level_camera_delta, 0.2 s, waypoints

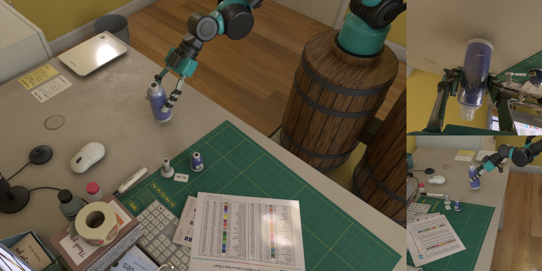R -139 735 721, -53 70 -48, 72 7 -69, 57. Camera 834, 0 78 62, 100 0 0

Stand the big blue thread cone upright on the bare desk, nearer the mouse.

R486522495482509506497
